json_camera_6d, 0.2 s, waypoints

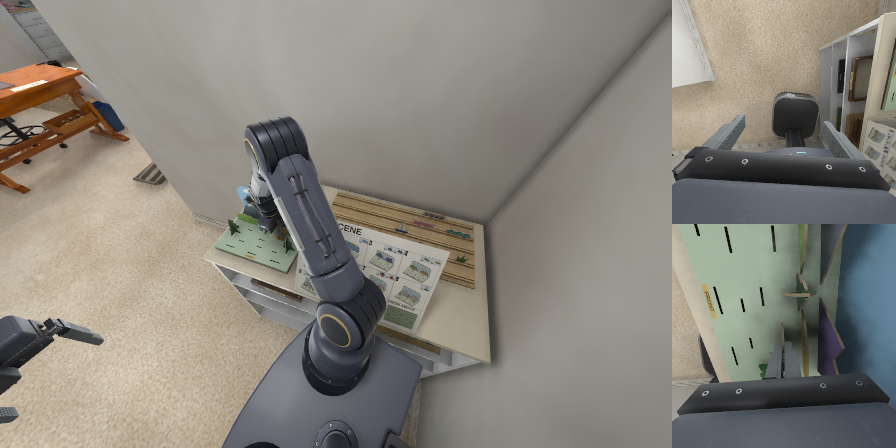R -223 34 862, 0 62 79, 34 -74 58, 2. L -460 243 364, 0 62 78, 53 -66 53, 110. Base. Head -58 52. Camera 1589, 0 -62 -79
{"right": {"position": [-0.223, 0.034, 0.862], "rotation": [-0.939, -0.269, 0.215, 0.344, -0.738, 0.580], "gripper": 0.002}, "left": {"position": [-0.460, 0.243, 0.364], "rotation": [-0.847, -0.417, 0.330, 0.532, -0.663, 0.526], "gripper": 0.110}, "base": [0.000, 0.000, 0.000], "head": [-1.010, 0.901]}

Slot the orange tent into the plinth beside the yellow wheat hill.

{"right": {"position": [-0.223, 0.036, 0.865], "rotation": [-0.939, -0.270, 0.214, 0.344, -0.738, 0.581], "gripper": 0.000}, "left": {"position": [-0.460, 0.243, 0.364], "rotation": [-0.847, -0.418, 0.329, 0.532, -0.664, 0.526], "gripper": 0.110}, "base": [0.000, 0.000, 0.000], "head": [-1.010, 0.901]}
